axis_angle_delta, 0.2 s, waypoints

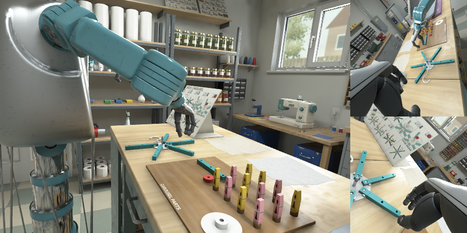R 437 -256 101, 3 -1 -100, 99 12 3, 24, tips 15 27 124, 22 66 125, 4 66 125. L 382 171 276, 0 0 -100, -49 87 0, 36, tips 15 -12 112, 15 -82 113, 6 -44 74. Base. Camera -95 -855 316, 62 76 -19, 78 -62 5

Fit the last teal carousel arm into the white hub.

right position: -0.9 -10.8 0.0; rotation: 0.02 0.09 -1.00 10.8; gripper: 2.5; thumb: 0.0 0.0 0.0; index: 0.0 0.1 0.1; middle: 0.0 0.0 0.0
left position: -0.1 0.0 -0.1; rotation: -0.71 -0.12 0.70 0.4; thumb: 0.0 0.0 0.1; index: 0.0 0.0 0.0; middle: 0.0 0.0 0.0
base: 0.0 0.0 0.0
